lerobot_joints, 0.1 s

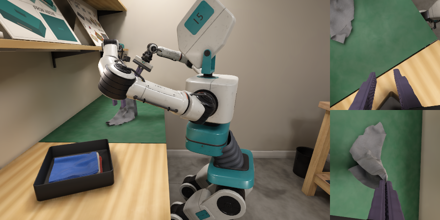R joints 124 41 -101 83 -73 73 -64, 600 -177 241, 45 27 -85, 84 21 51, 2. L joints 121 48 -92 98 -62 96 -36, 441 191 202, 5 -19 -98, -100 0 -5, 38. Torso joints 223. Base. Camera -77 876 443, 36 -88 -31, -92 -39 2
{"right_j1.pos": 123.6, "right_j2.pos": 40.5, "right_j3.pos": -101.3, "right_j4.pos": 82.7, "right_j5.pos": -72.6, "right_j6.pos": 73.2, "right_j7.pos": -63.8, "right_grip.pos": 2, "left_j1.pos": 120.6, "left_j2.pos": 47.8, "left_j3.pos": -92.3, "left_j4.pos": 97.8, "left_j5.pos": -61.9, "left_j6.pos": 96.2, "left_j7.pos": -36.4, "left_grip.pos": 30, "t1.pos": 223.1, "forward.pos": 0.0, "left.pos": 0.0, "turn_left.pos": 0.0}

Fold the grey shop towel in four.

{"right_j1.pos": 125.4, "right_j2.pos": 39.9, "right_j3.pos": -99.8, "right_j4.pos": 84.3, "right_j5.pos": -72.0, "right_j6.pos": 74.0, "right_j7.pos": -62.2, "right_grip.pos": 0, "left_j1.pos": 120.6, "left_j2.pos": 47.8, "left_j3.pos": -92.3, "left_j4.pos": 97.8, "left_j5.pos": -62.0, "left_j6.pos": 96.2, "left_j7.pos": -36.4, "left_grip.pos": 30, "t1.pos": 223.0, "forward.pos": 0.0, "left.pos": 0.0, "turn_left.pos": 0.0}
